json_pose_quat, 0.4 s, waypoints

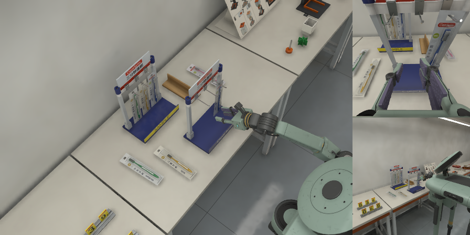R 702 -239 195, 85 1 -52, -1 -100 -3, 40. Base. Camera 179 574 1611, 40 -40 -83, -77 -64 -6
{"arm": {"position": [0.702, -0.239, 0.195], "rotation": [0.012, -0.872, 0.013, -0.489], "gripper": 0.040}, "base": [0.000, 0.000, 0.000]}

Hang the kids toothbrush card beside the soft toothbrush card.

{"arm": {"position": [0.716, -0.144, 0.169], "rotation": [0.010, -0.958, 0.008, -0.286]}}
